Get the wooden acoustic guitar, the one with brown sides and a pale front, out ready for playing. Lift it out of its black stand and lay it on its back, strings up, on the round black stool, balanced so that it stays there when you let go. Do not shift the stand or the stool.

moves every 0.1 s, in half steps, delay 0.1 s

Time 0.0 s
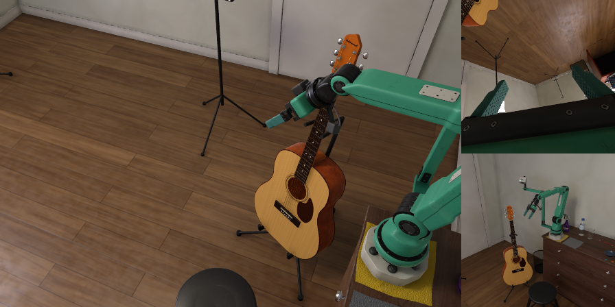C550 R524690445451579538432492428110

hold
R500500502
R498502504500502502500
R496506510498508504500
R492512516496512508500
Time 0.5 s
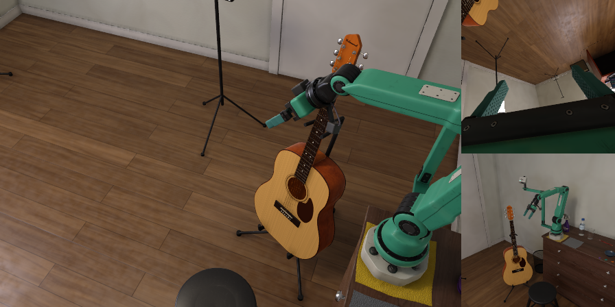C550 R524690446451578538431492428110

R489518528494520514500
R485524538492526518496
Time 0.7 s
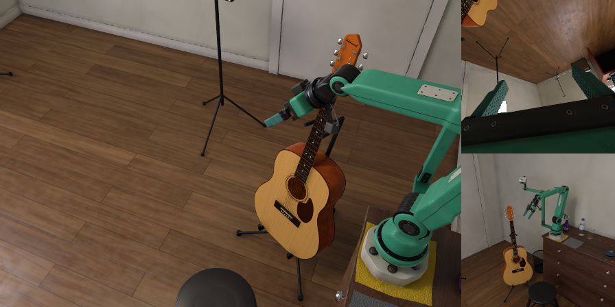C550 R524690447450578538429490430110

R485528546490532522500
R483532552488536524494
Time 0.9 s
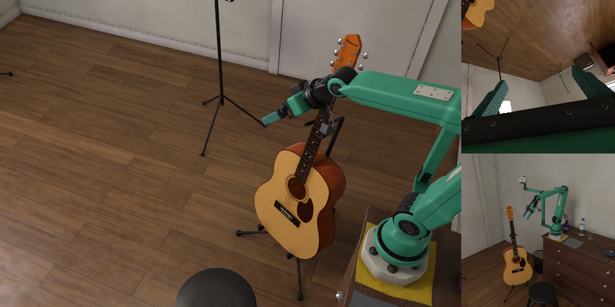C550 R523692450449576540426485435110

R485532556489538528500
R485534558489538528500
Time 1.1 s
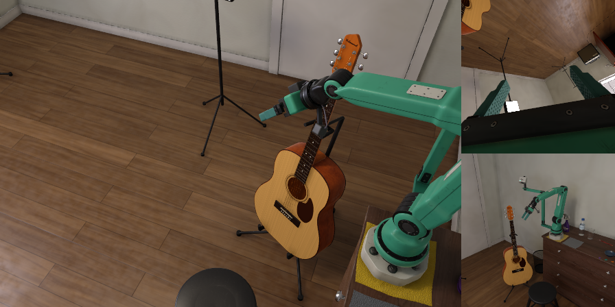C550 R521695454449574543421478443104

R489534556489538530500
R491534556489536530497
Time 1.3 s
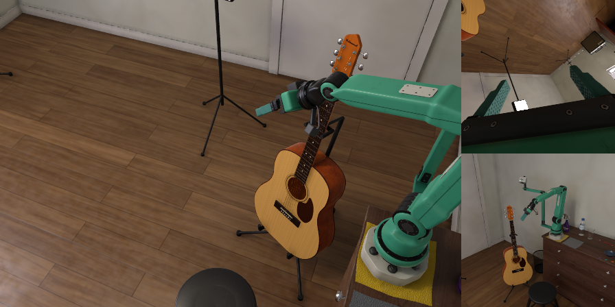C550 R520697458448572546417469453104

R495534554489536530500
R497536554489536530500
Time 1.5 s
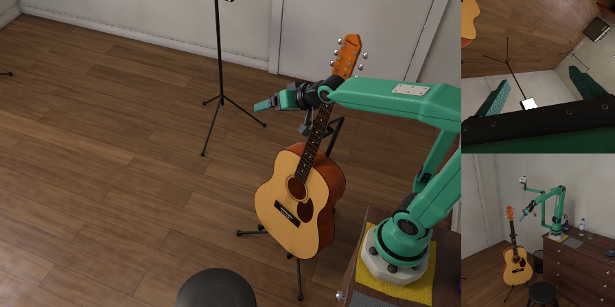C550 R519700463447569549416461463101

R499534554489534532500
R501534552489534532497
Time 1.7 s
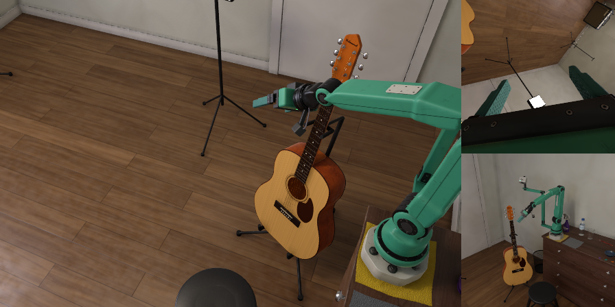C550 R518703467446566552416452473101

R505534550489534532500
R507534550489534534500
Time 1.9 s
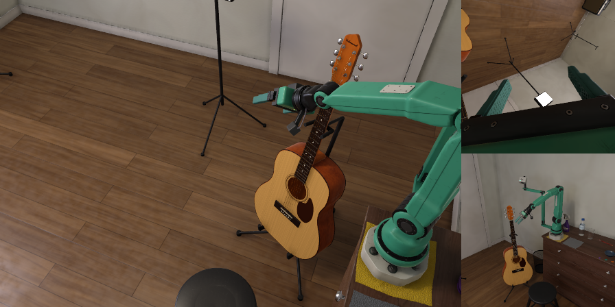C550 R518706472445563555419444483098

R511534550489534534500
R511534548489532534496
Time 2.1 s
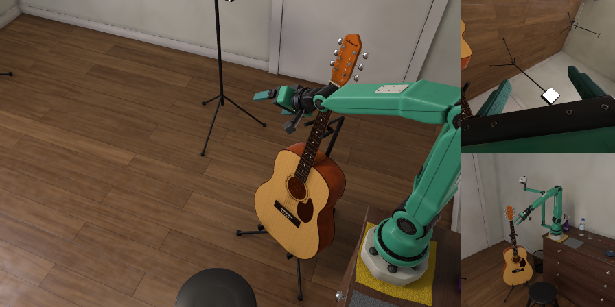C550 R518709476445560559423436493098

R515534546489532534500
R517534544489530536500
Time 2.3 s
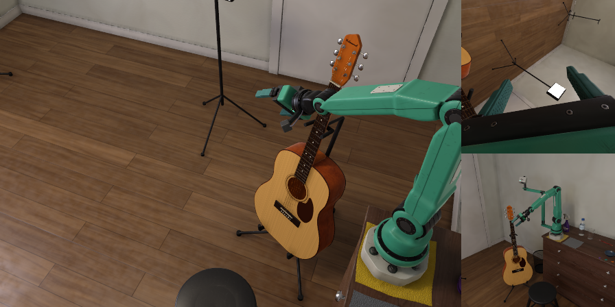C550 R519712480445556562430429503094

R519532542489530536500
R521532540489530538497
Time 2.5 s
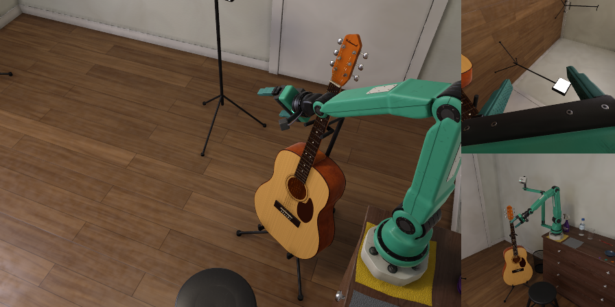C550 R520714483445553565438422511094

R523532538489530538500
R525532538489528538500
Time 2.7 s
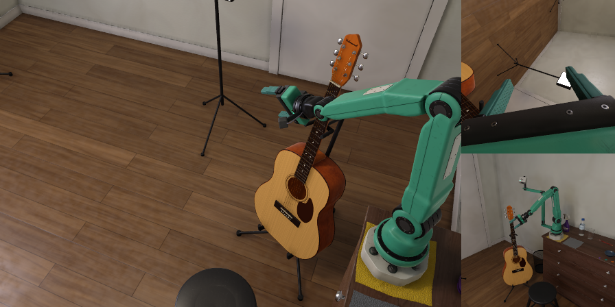C550 R521717487446549568448417519091

R527532535491528538500
R529530533491526538497
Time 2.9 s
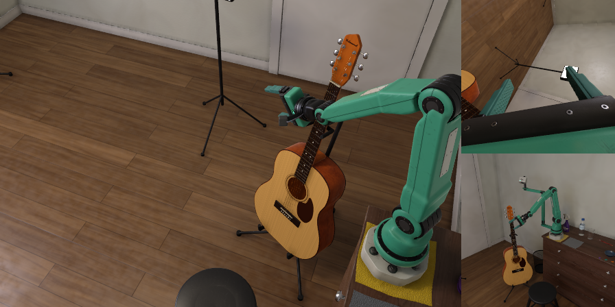C550 R523720490446546571459412526091

R531530529491526540500
R533528529491526540500
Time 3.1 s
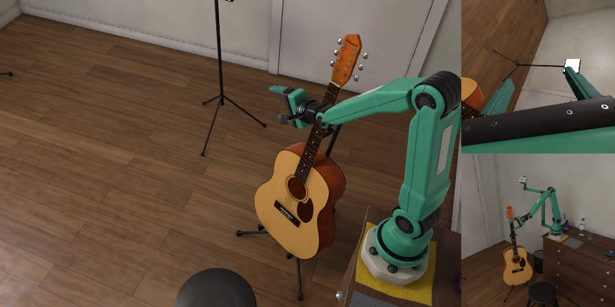C550 R525722492447543573468410530088

R535528527491526540500
R535526525491524540496
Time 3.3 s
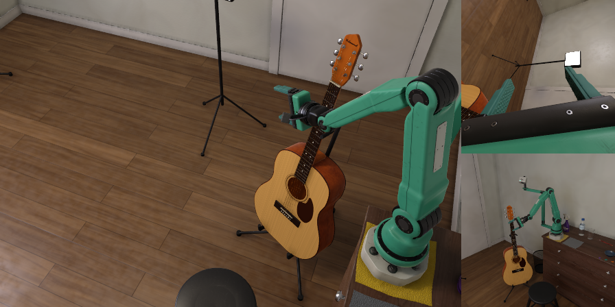C550 R528725495448538576485408535088

R536526521491524542500
R538526519491522542500
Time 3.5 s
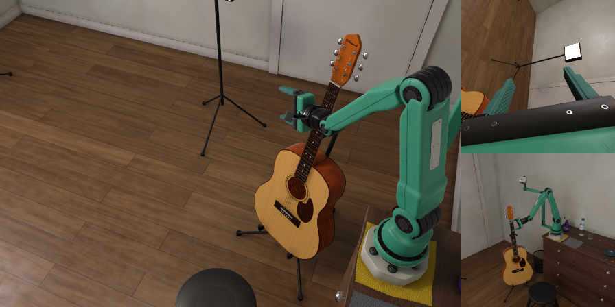C550 R531727497449534579498408538084

R540526517493522542500
R542524515493522542497
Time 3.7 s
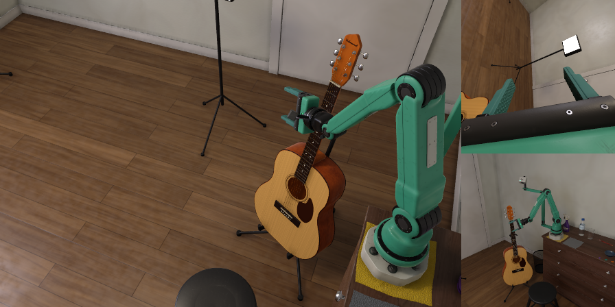C550 R534729499450530581512409541084

R542524513493520544500
R544522509493520544500
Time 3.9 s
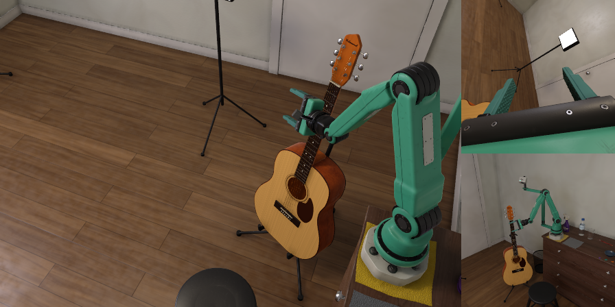C550 R537731500452526584525413542081

R544520507495518546500
R546518505495518546496
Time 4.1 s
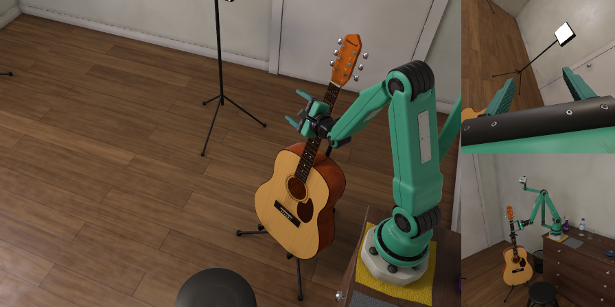C550 R540733501454522586538418542081

R546518503495516546500
R546516501495516546500
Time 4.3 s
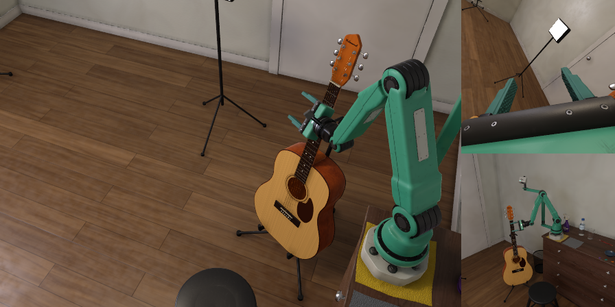C550 R544735501456518588551424541077

R548516499495516546500
R548516495497514546497
